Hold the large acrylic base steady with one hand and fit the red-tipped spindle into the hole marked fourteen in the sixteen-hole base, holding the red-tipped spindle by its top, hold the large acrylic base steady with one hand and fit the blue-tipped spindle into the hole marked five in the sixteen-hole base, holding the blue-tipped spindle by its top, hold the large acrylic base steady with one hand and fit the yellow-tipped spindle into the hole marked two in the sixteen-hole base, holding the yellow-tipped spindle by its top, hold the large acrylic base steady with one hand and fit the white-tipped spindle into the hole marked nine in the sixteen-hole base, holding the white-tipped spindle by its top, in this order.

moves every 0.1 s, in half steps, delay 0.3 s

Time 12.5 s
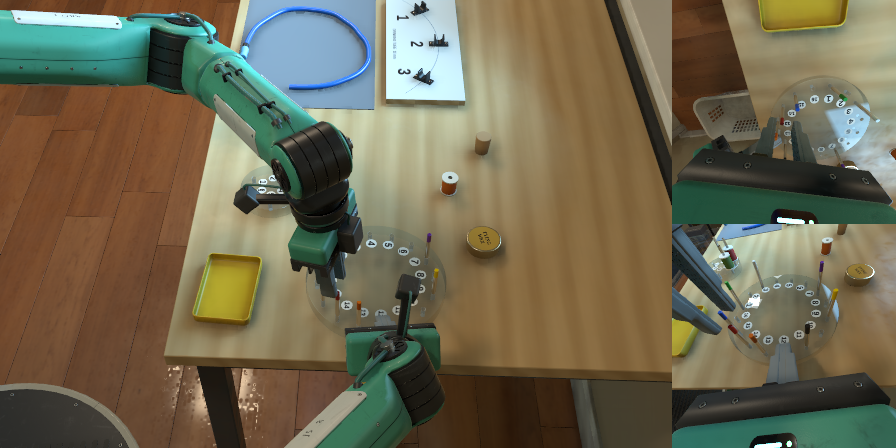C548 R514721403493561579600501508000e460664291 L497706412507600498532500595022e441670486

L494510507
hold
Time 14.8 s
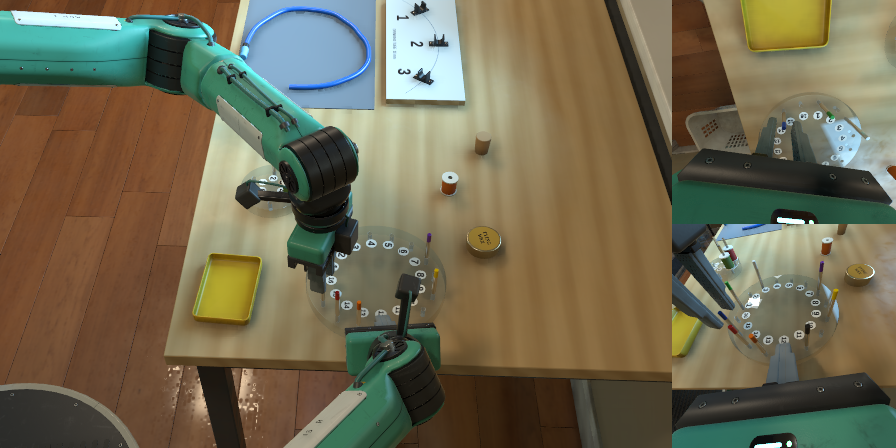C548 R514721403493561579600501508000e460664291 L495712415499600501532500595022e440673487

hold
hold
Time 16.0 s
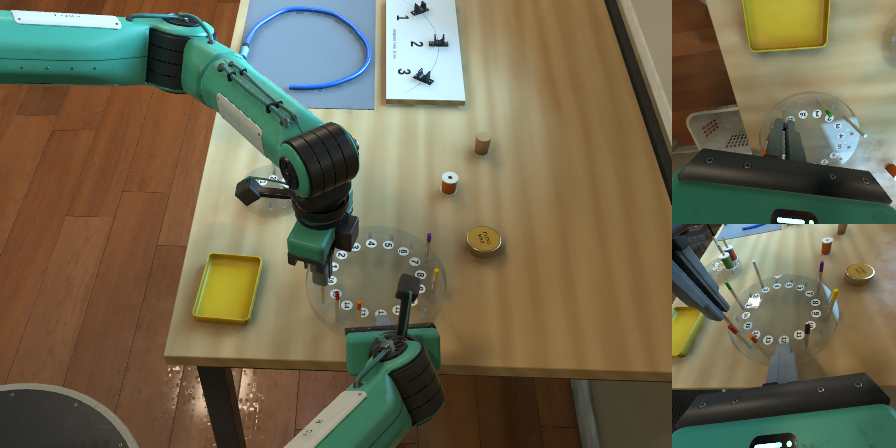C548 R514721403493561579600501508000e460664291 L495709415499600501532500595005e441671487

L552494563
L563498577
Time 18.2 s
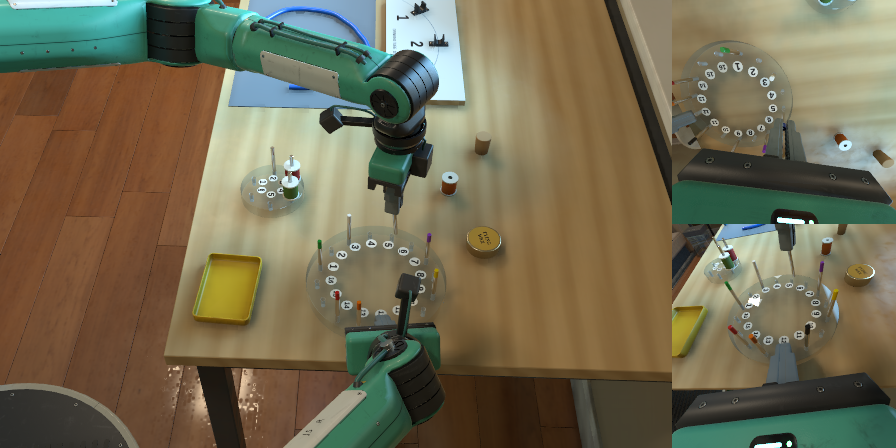C548 R514721403493561579600501508000e460664291 L519707445499600500532500595005e441664491

L500496500503500507500
hold
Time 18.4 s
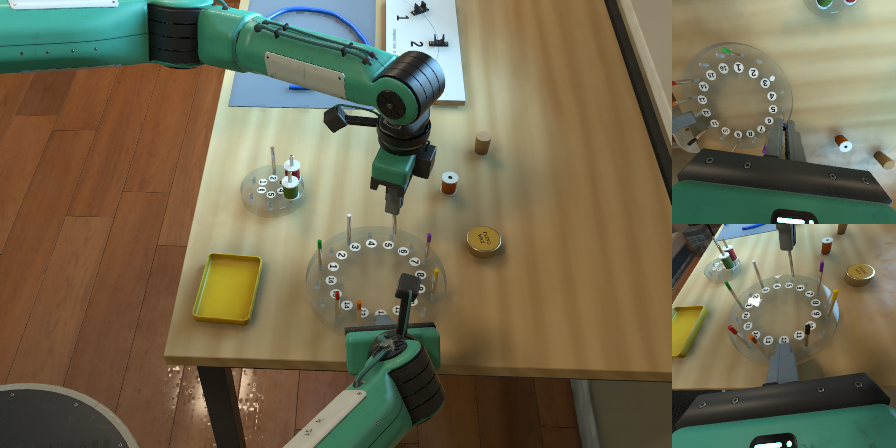C548 R514721403493561579600501508000e460664291 L519707445493600502532501595005e443663488

L498500500
hold
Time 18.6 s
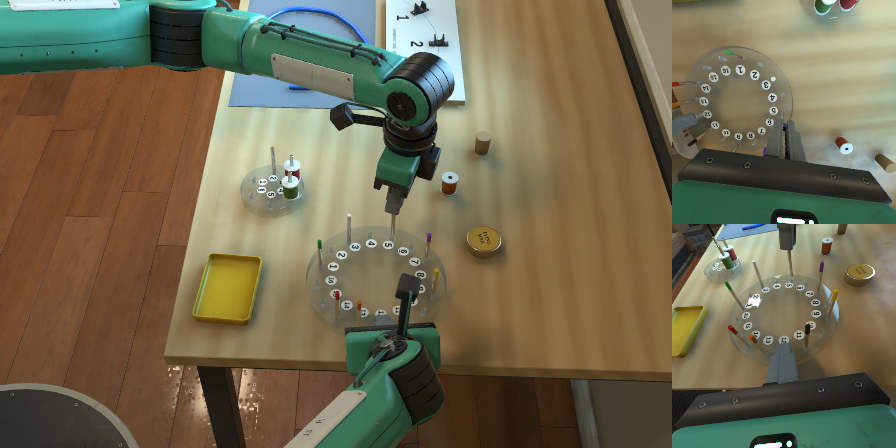C548 R514721403493561579600501508000e460664291 L519707445489599503532501595005e444662487

hold
L500502502
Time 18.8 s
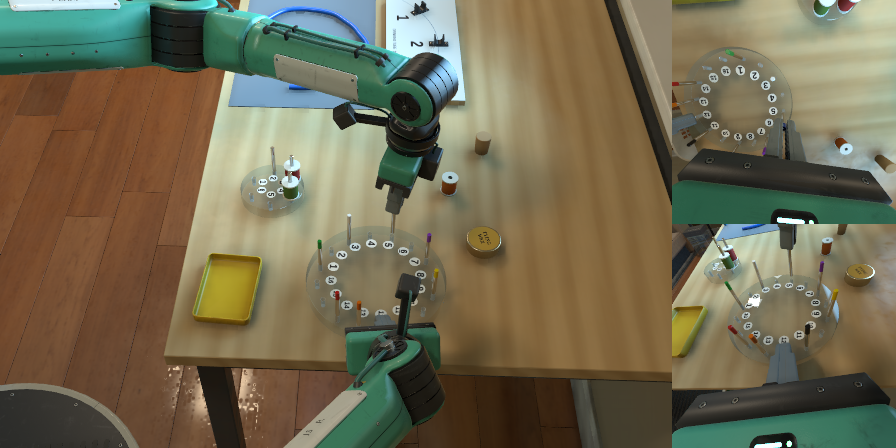C548 R514721403493561579600501508000e460664291 L519707445489599503532501595005e444662487

L500506502
L498508502
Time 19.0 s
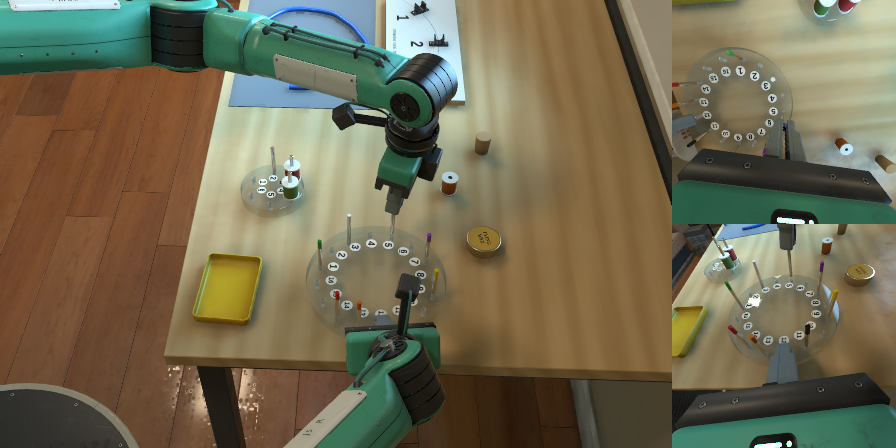C548 R514721403493561579600501508000e460664291 L519707445489599503532501595005e444662487

L498510500
L498510500
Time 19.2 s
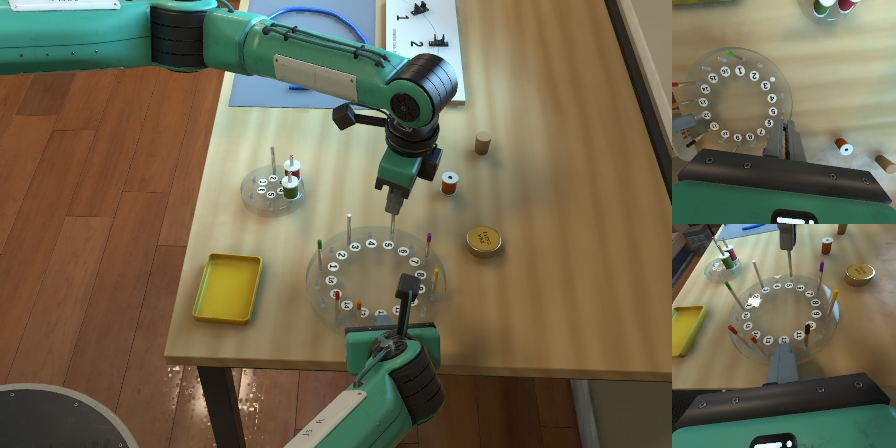C548 R514721403493561579600501508000e460664291 L519708445489599503532501595005e444662487

L500510500
L500510500
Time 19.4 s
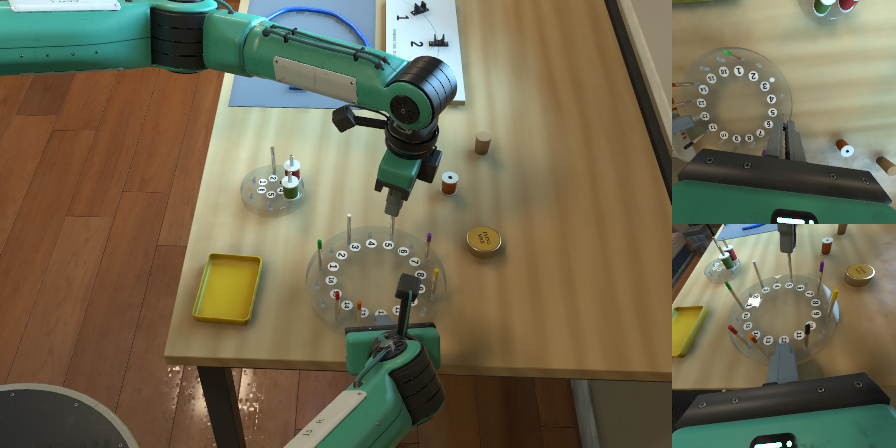C548 R514721403493561579600501508000e460664291 L519709445489599503532501595005e444663487

L500510500
L498510500
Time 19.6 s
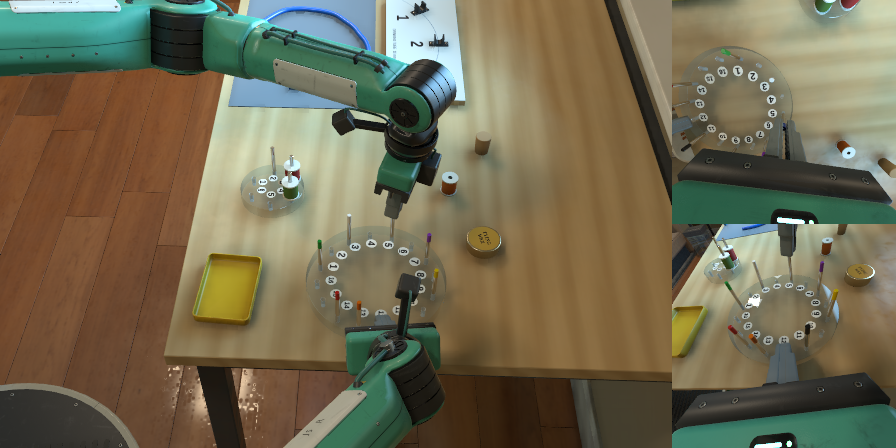C548 R514721403493561579600501508000e460664291 L519710445489599503532501595005e443663487

L498510500
L498506500
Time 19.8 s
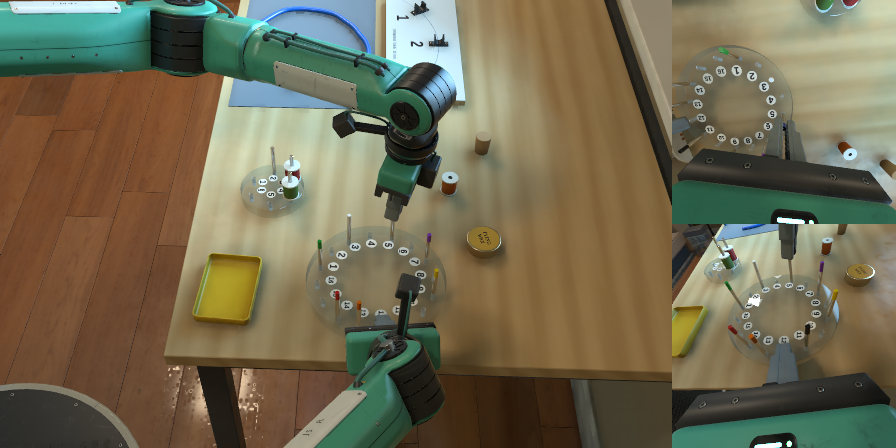C548 R514721403493561579600501508000e460664291 L519711445489599503532501595005e443664487

hold
hold
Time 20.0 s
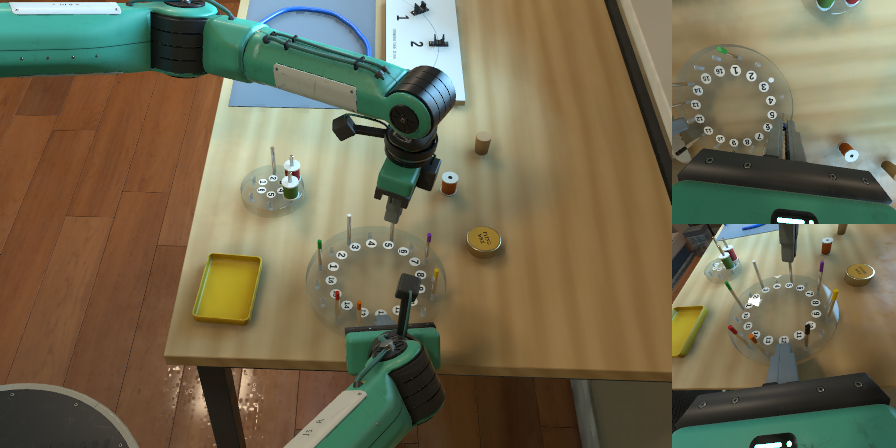C548 R514721403493561579600501508000e460664291 L519712445489599503532501595005e443665487

L500502500500500500517
hold
hold
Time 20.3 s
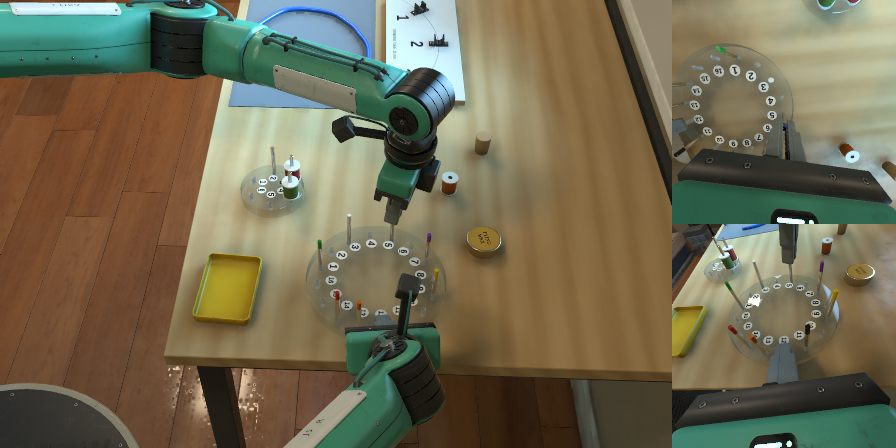C548 R514721403493561579600501508000e460664291 L519712445489599503532501595005e443665487

hold
L498488500e505488497
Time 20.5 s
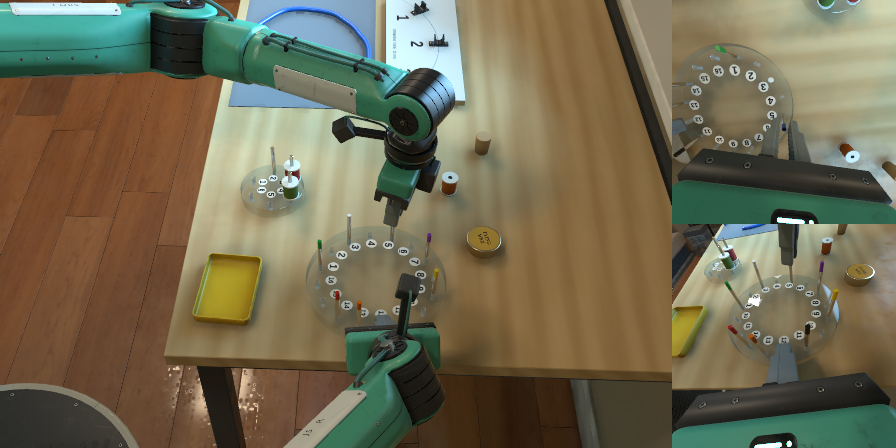C548 R514721403493561579600501508000e460664291 L519713445489599503532501595022e443665486

L498470500
L504460491
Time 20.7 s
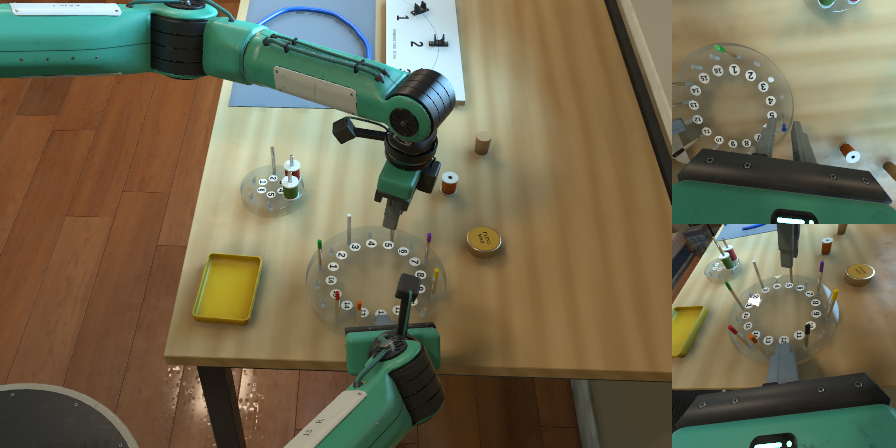C548 R514721403493561579600501508000e460664291 L519713445489599503532501595022e443665486

L512466474498502498500
L523478452499502496500
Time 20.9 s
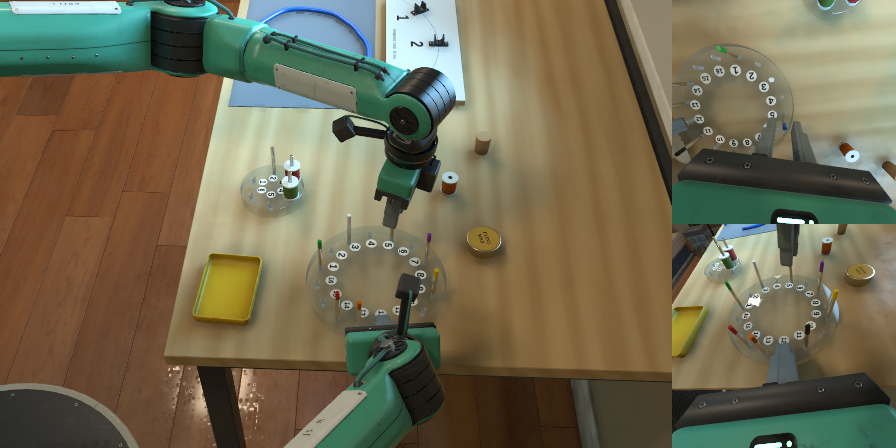C548 R514721403493561579600501508000e460664291 L519710445489599503532501595022e443663487

L532490437497500493500
L536496428498500491500
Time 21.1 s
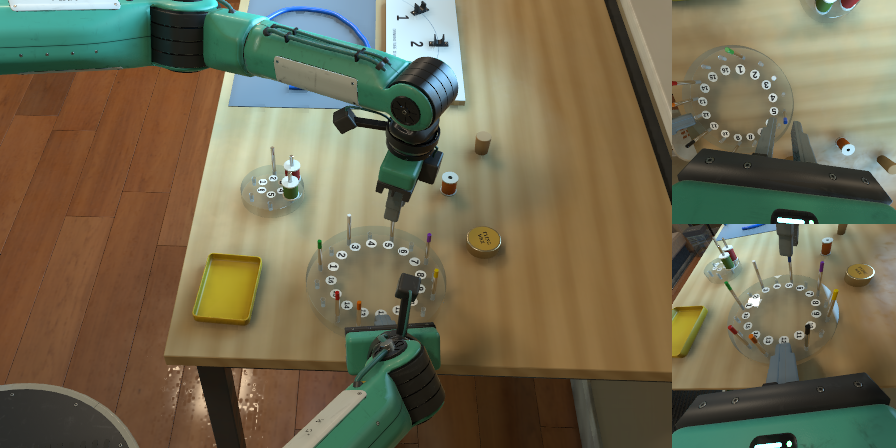C548 R514721403493561579600501508000e460664291 L520706443490599502533501594022e445661485

L538500429498500489500
L535502432498500491500
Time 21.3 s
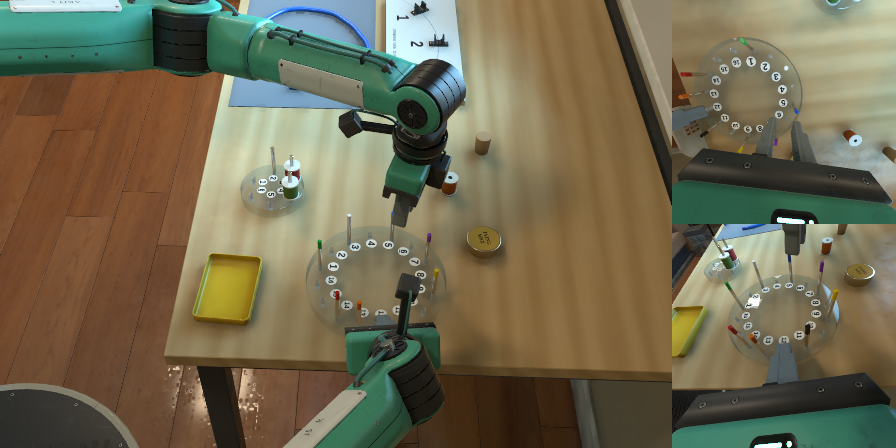C548 R514721403493561579600501508000e460664291 L524705436492600502533501594022e447660479

L530506439497500493500
L522508456497500493500
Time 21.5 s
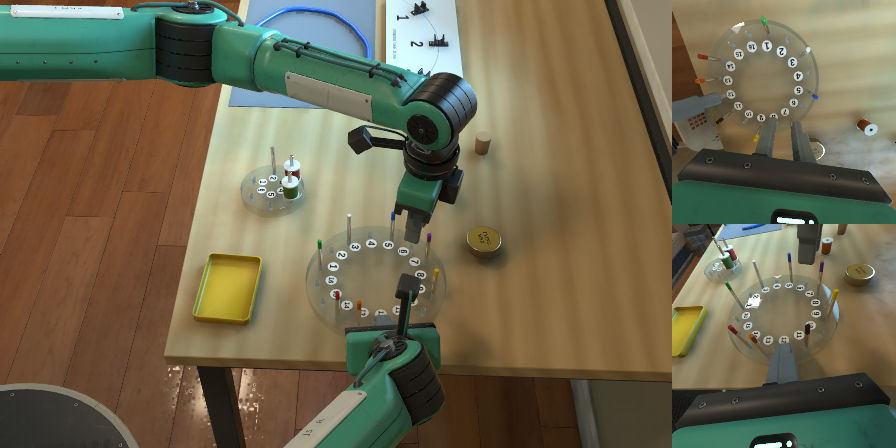C548 R514721403493561579600501508000e460664291 L528705428495600501533501594022e450659471

L511510480
L500508498
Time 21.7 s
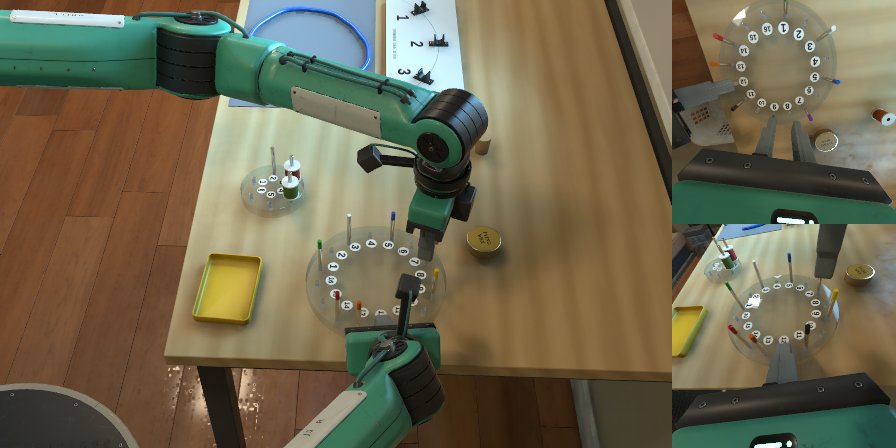C548 R514721403493561579600501508000e460664291 L532706421497600500533501594022e451658464

hold
hold
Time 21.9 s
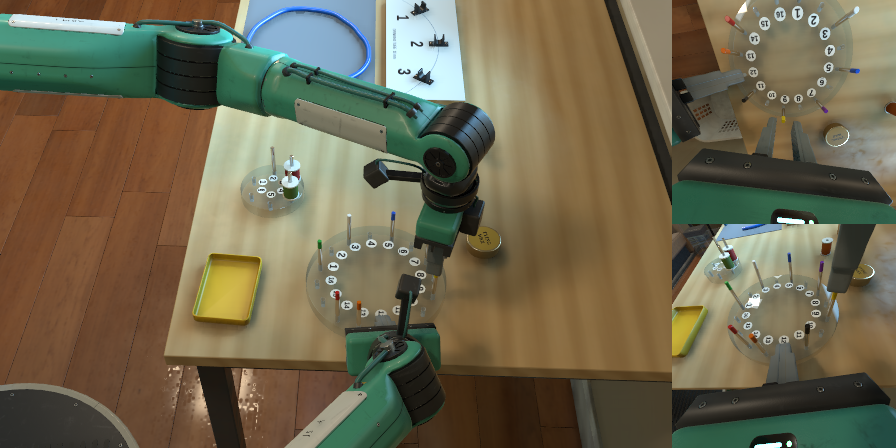C548 R514721403493561579600501508000e460664291 L533707418499600500533501594022e452658462

hold
hold
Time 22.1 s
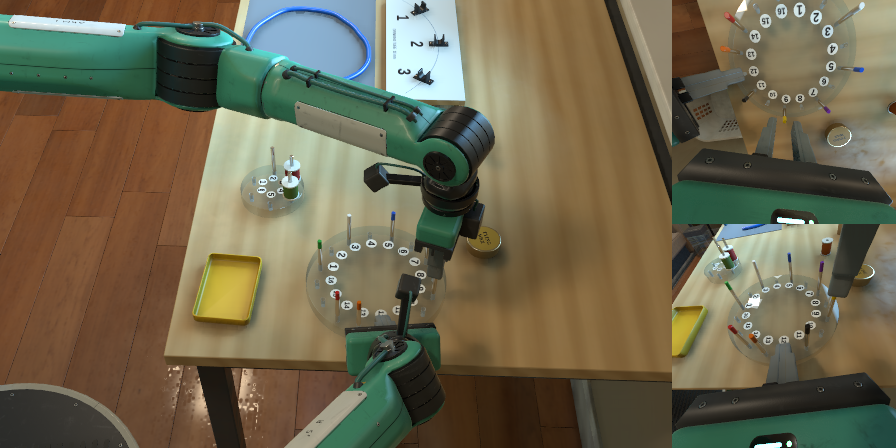C548 R514721403493561579600501508000e460664291 L533708419499600500533501594022e452659462

hold
hold
L499500504
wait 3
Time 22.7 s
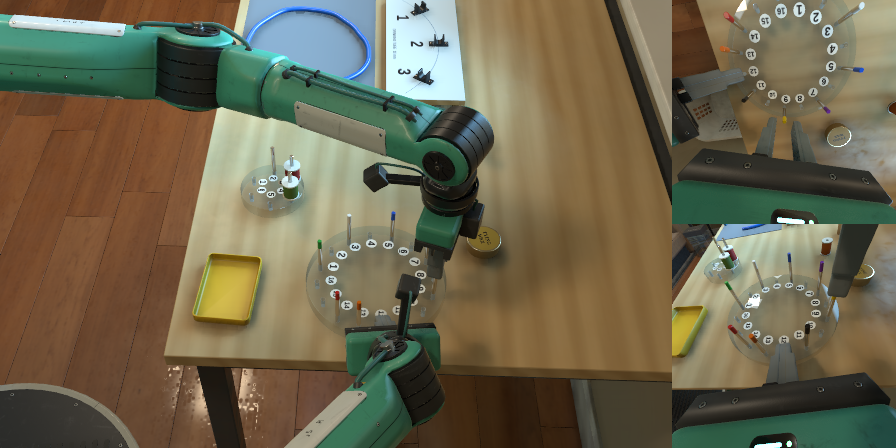C548 R514721403493561579600501508000e460664291 L533708419499600500533501594022e452659462

L496510499
L496520499
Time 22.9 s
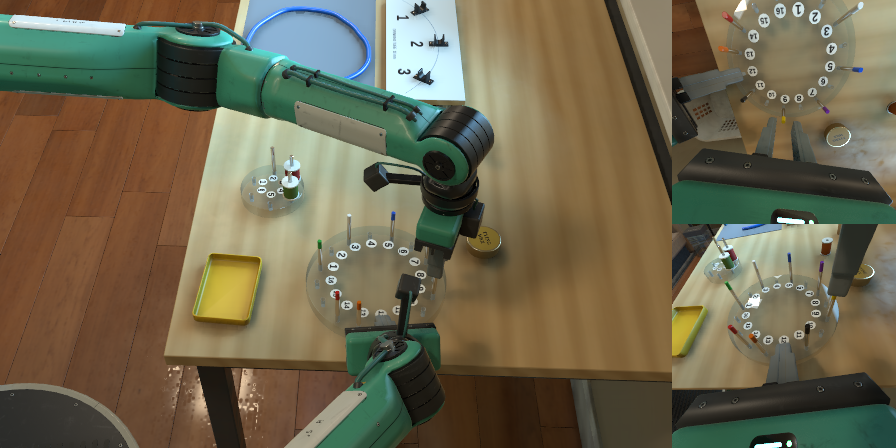C548 R514721403493561579600501508000e460664291 L533708419499600500533501594022e452659462

L496522499
L498516500
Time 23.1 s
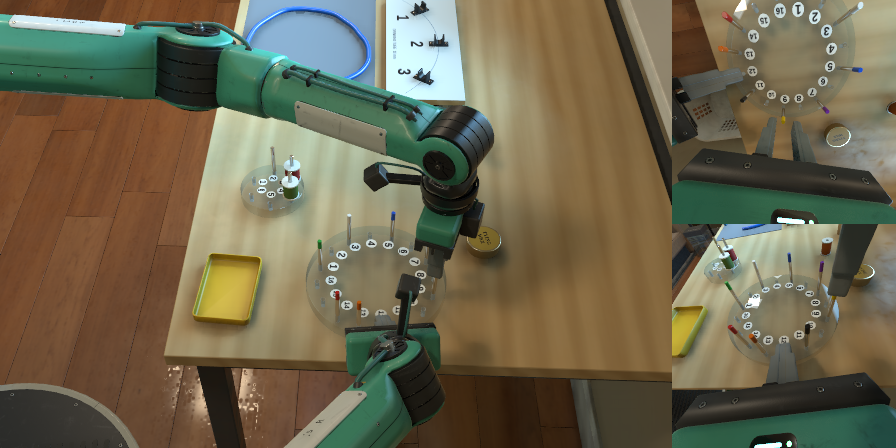C548 R514721403493561579600501508000e460664291 L533708419499600500533501594022e451659462

L498510502
L498504502e503496497
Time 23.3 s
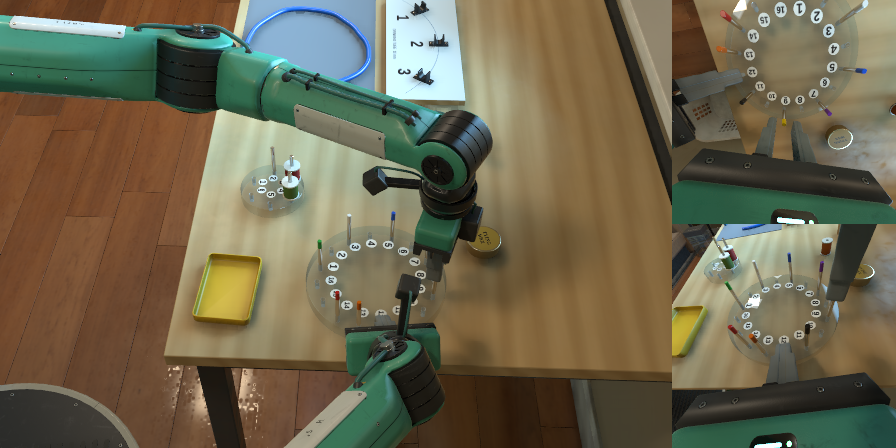C548 R514721403493561579600501508000e460664291 L533711419499600500533501594022e451661462

hold
hold
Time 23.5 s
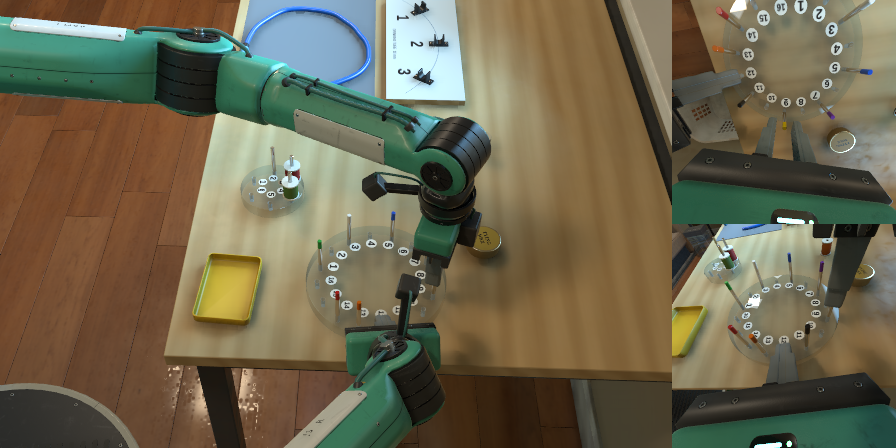C548 R514721403493561579600501508000e460664291 L533712419499600500533501594022e451661462

L500500500
L500500500500500500478
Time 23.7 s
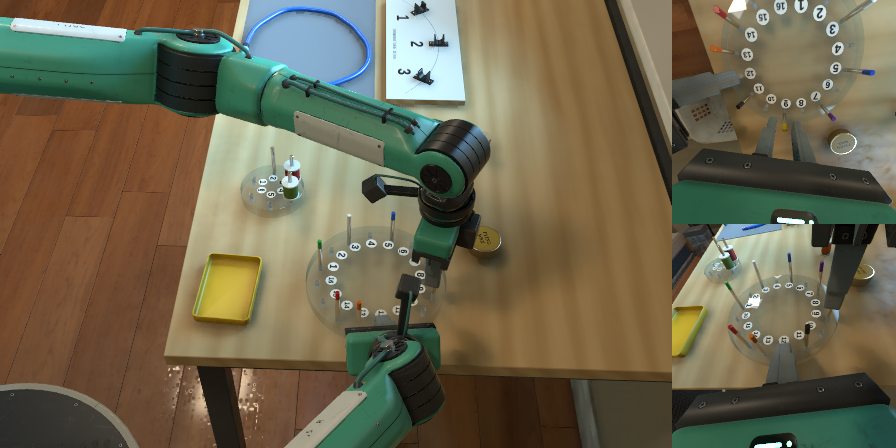C548 R514721403493561579600501508000e460664291 L533713419499600500533500594022e451661462

hold
hold
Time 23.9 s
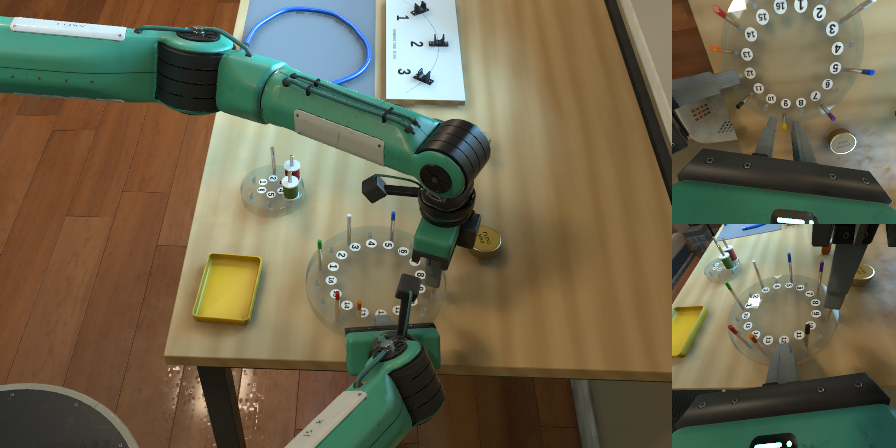C548 R514721403493561579600501508000e460664291 L533713419499600500533501594022e451661462

hold
hold
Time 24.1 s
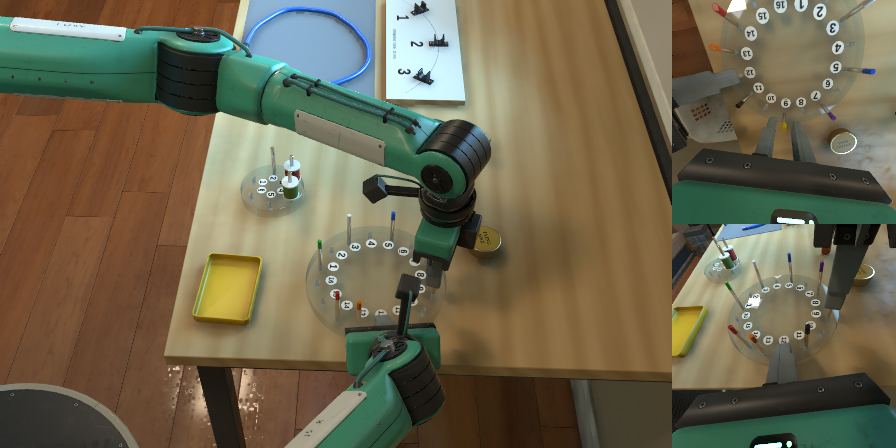C548 R514721403493561579600501508000e460664291 L533713419499600500533501594008e451661462

hold
L498488502
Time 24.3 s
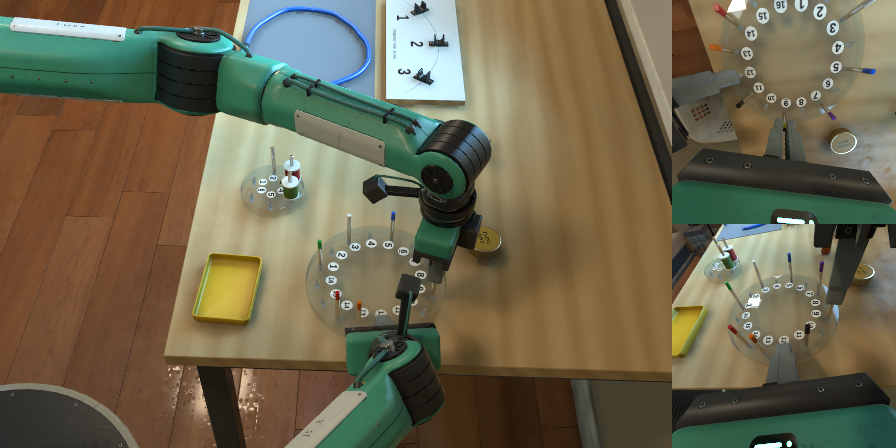C548 R514721403493561579600501508000e460664291 L533713419499600500533500594005e451661462

L498476502
L498466502
L495466503
L479474512
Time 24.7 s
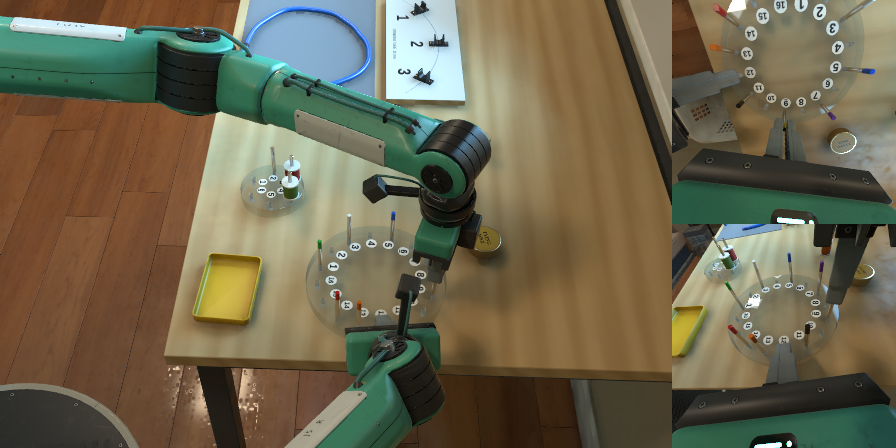C548 R514721403493561579600501508000e460664291 L533711419499600500533500594005e451660462

L460484522
L441494534
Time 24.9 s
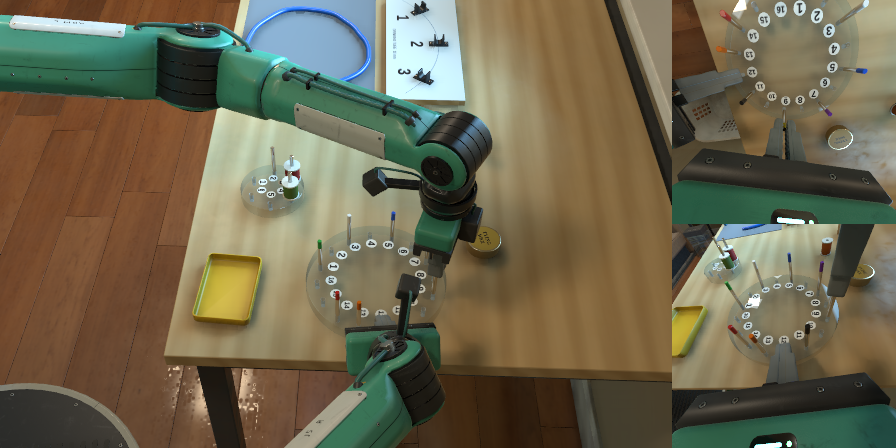C548 R514721403493561579600501508000e460664291 L533708419499600500533501594005e452658463

L428498539
L423500543e465520586
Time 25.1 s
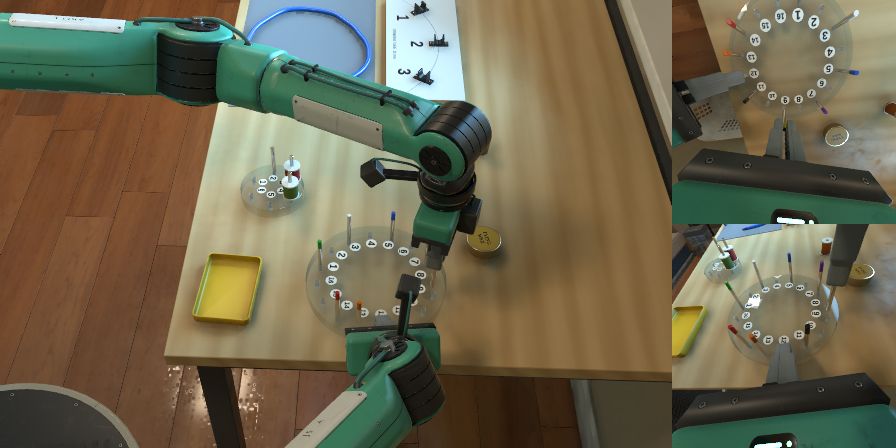C548 R514721403493561579600501508000e460664291 L530705420500600500533500594005e450659469

L421498544
L421500544
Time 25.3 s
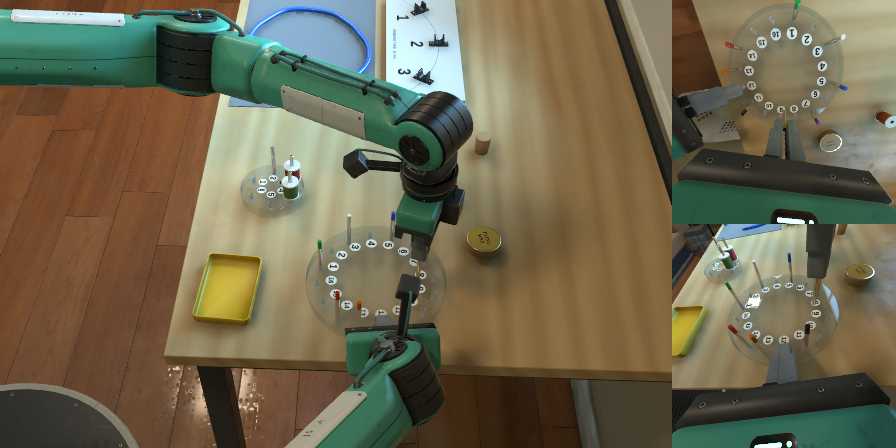C548 R514721403493561579600501508000e460664291 L523705424500600500533500594005e447662478

L423500543
L430504538
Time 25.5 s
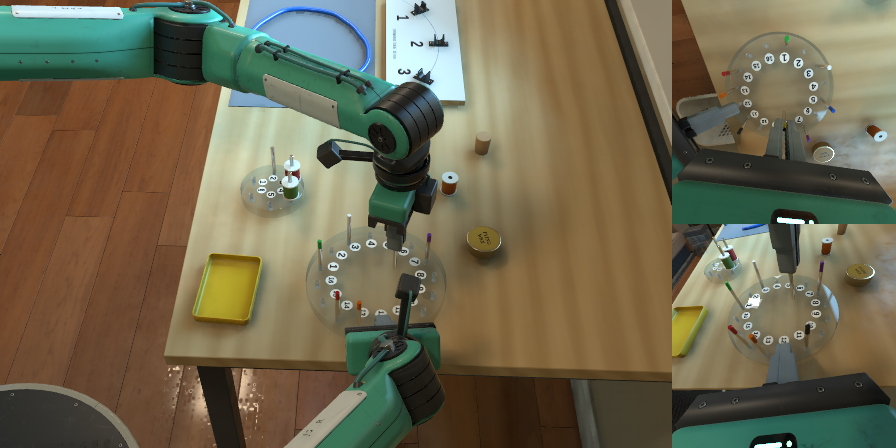C548 R514721403493561579600501508000e460664291 L515705428500600500533500594005e443664488

L440508532
L466512517
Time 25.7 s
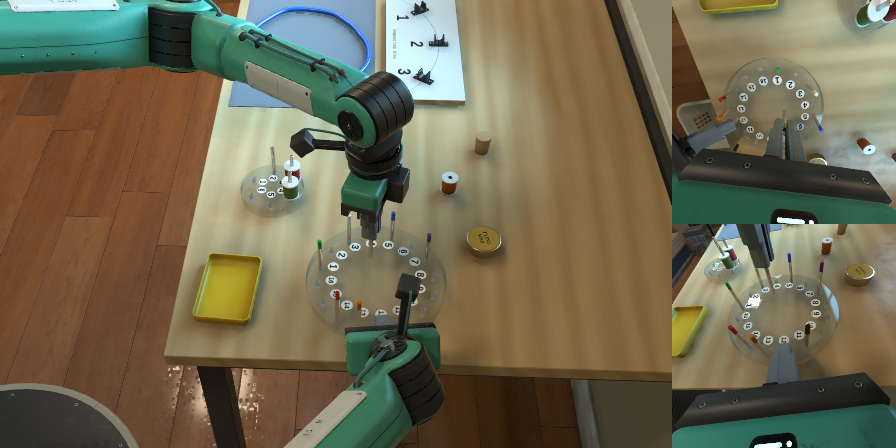C548 R514721403493561579600501508000e460664291 L507705433500600500533500594005e438666496

L489510506
L498508500
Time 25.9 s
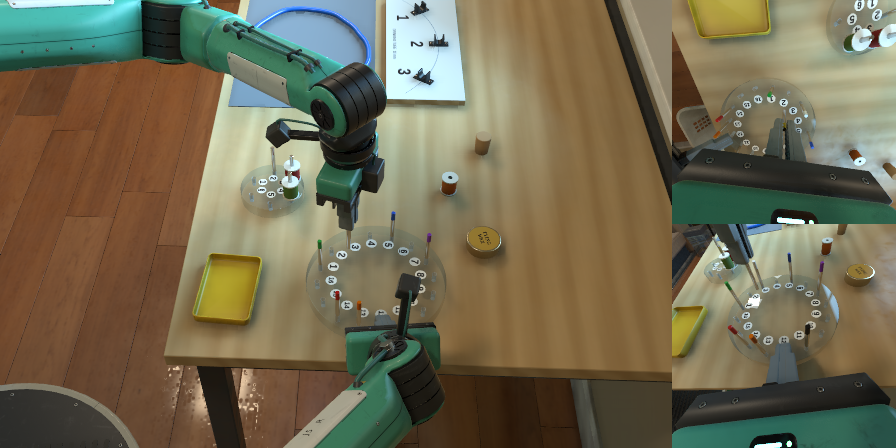C548 R514721403493561579600501508000e460664291 L500705437500600500533500594005e434668501

hold
L498500500498500500500
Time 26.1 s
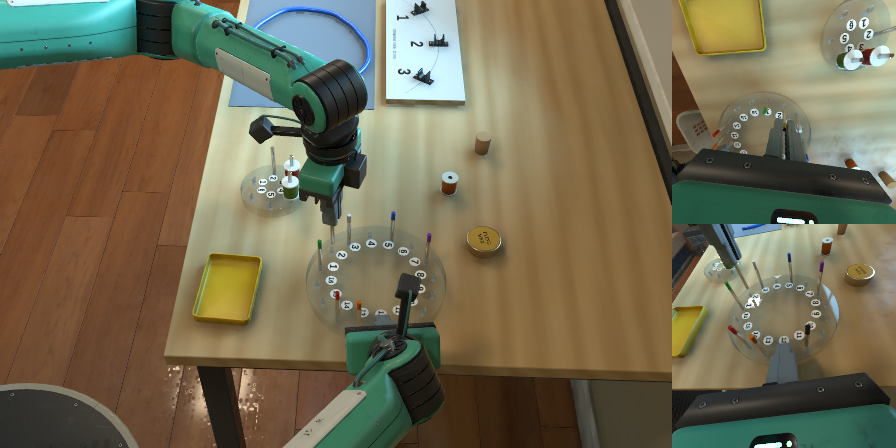C548 R514721403493561579600501508000e460664291 L497706438499600500533500594005e433668502

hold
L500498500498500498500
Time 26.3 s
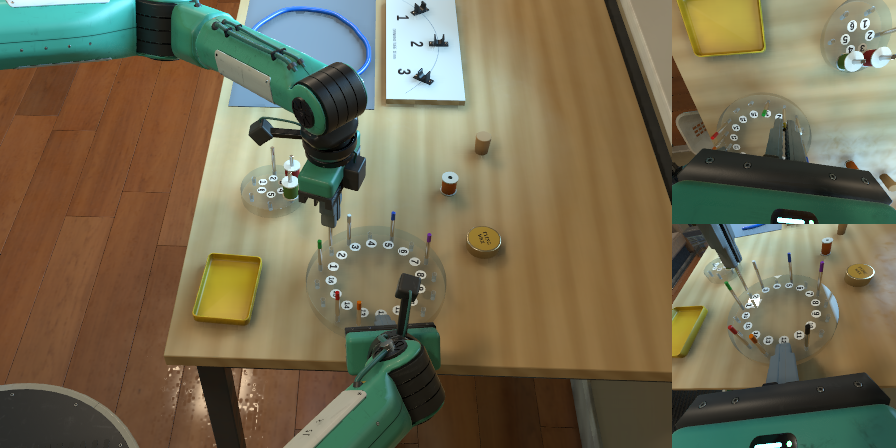C548 R514721403493561579600501508000e460664291 L497707438499600500533500594005e433669502

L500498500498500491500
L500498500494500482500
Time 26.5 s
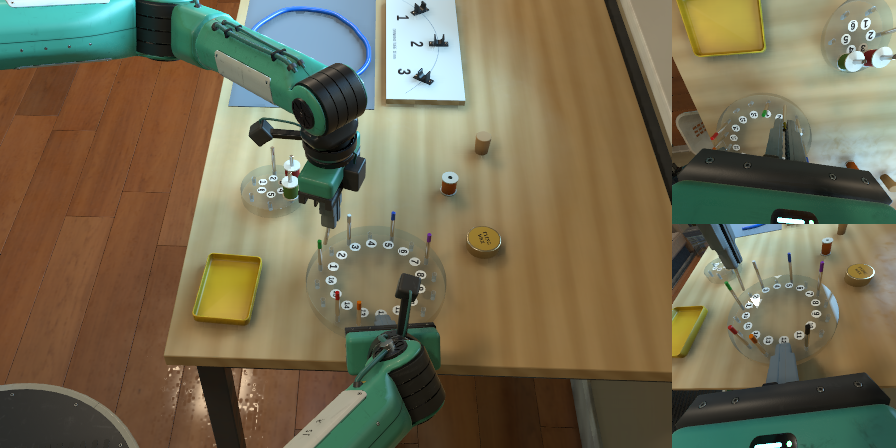C548 R514721403493561579600501508000e460664291 L497707438499600499533501594005e433669503

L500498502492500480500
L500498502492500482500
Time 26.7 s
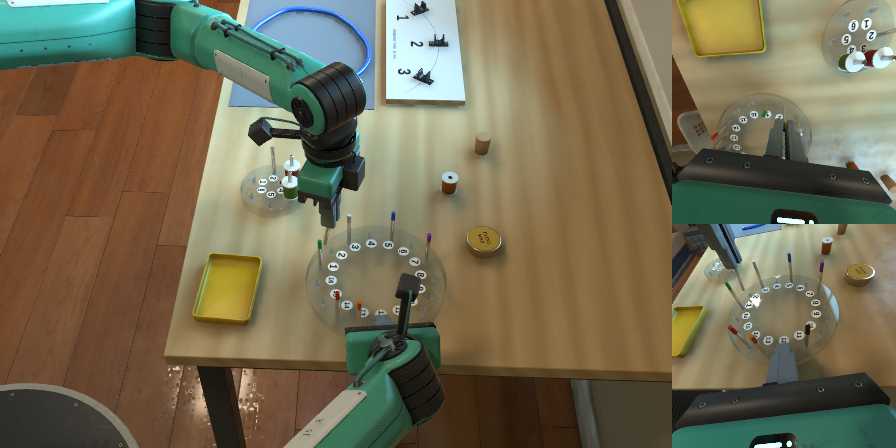C548 R514721403493561579600501508000e460664291 L497707438501600499533501594005e432669504

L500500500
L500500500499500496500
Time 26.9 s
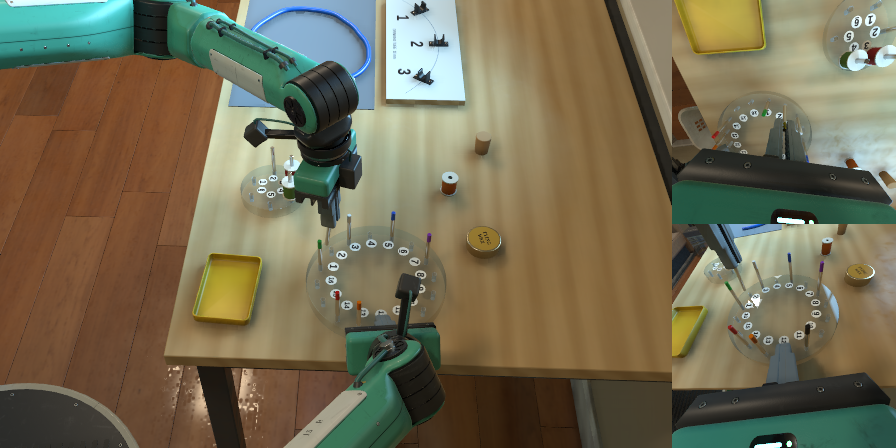C548 R514721403493561579600501508000e460664291 L497707438508600497533501594005e429670507

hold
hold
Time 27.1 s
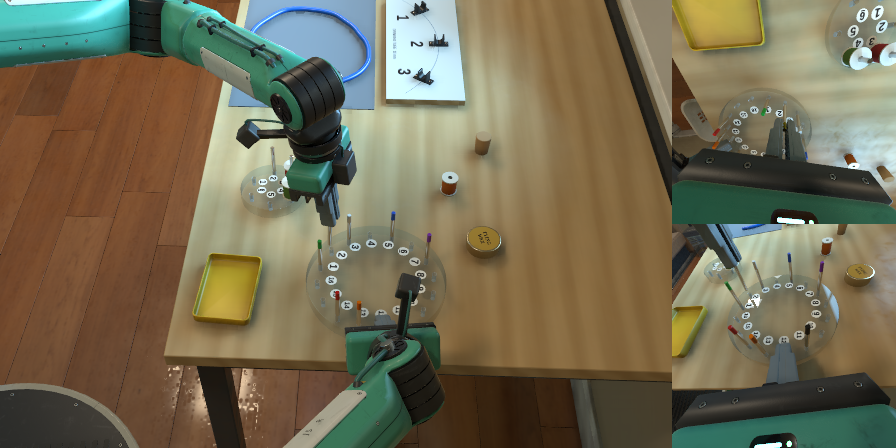C548 R514721403493561579600501508000e460664291 L497707439514599494533501594005e428671508

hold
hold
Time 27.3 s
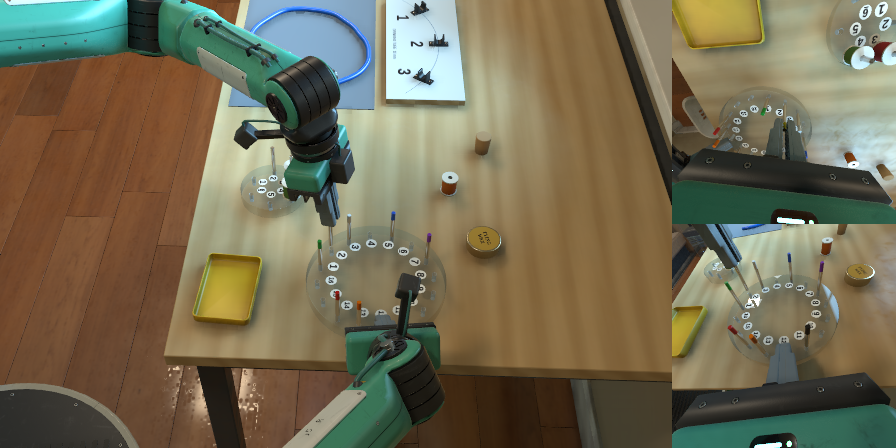C548 R514721403493561579600501508000e460664291 L497707439515599494533501594005e428671508

hold
L500498498
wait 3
L500500500
L500504500
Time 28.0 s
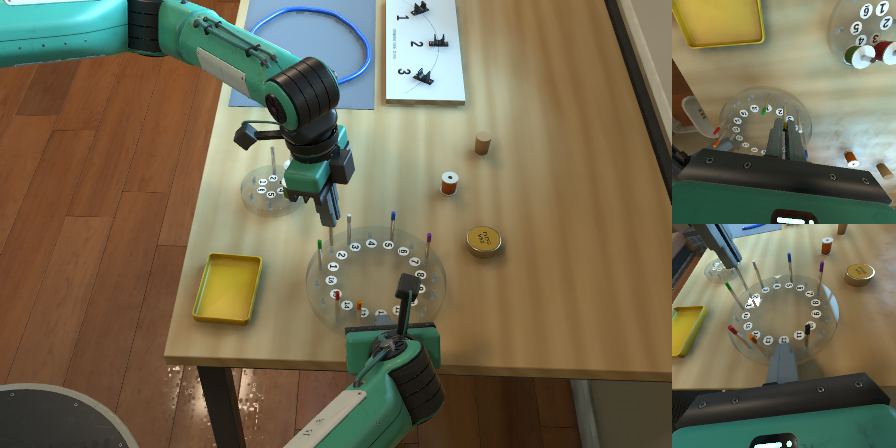C548 R514721403493561579600501508000e460664291 L497707438515599494533501594005e428671508

L500508500
L498510500
L498510500
L498510500
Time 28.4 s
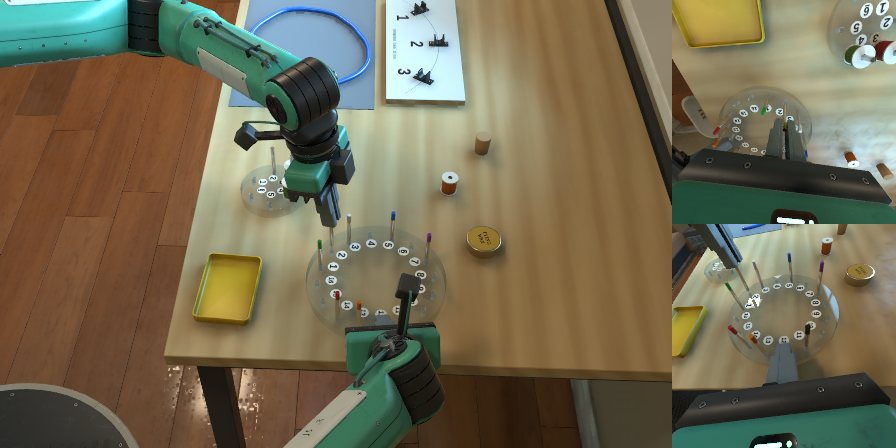C548 R514721403493561579600501508000e460664291 L497708438515599494533501594005e428672508

L500512500
L498512500
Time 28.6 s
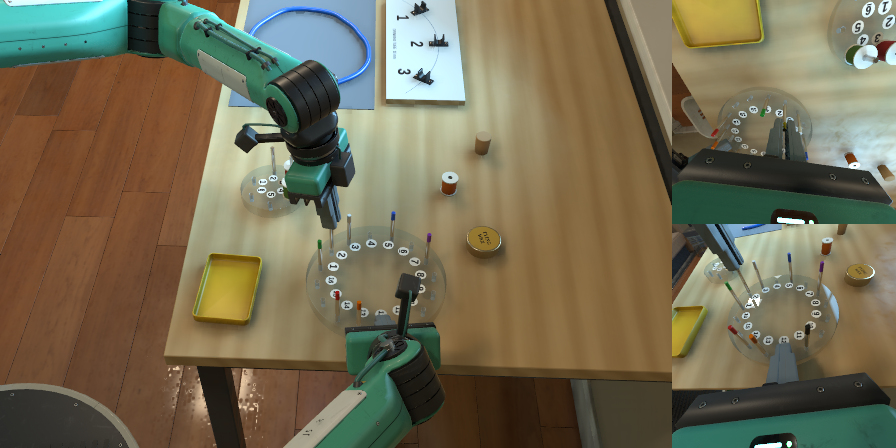C548 R514721403493561579600501508000e460664291 L497709438515599494533501594005e427672508

L498510500
L498510500
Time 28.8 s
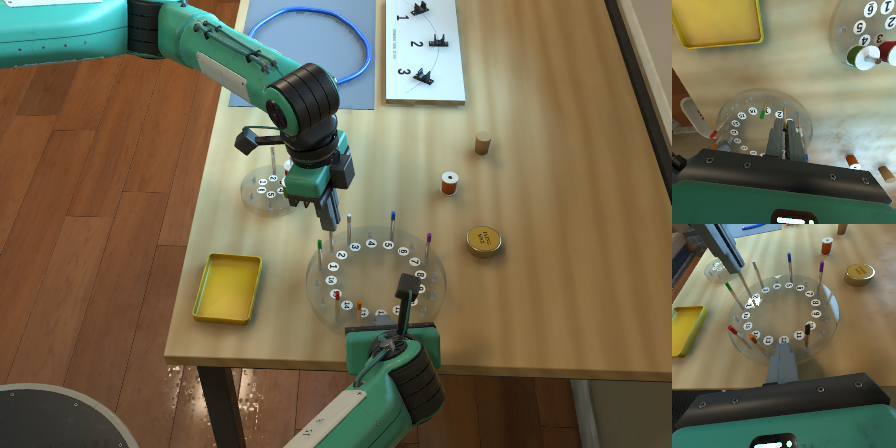C548 R514721403493561579600501508000e460664291 L497710438515599494533501594005e427673508

L498508500
hold
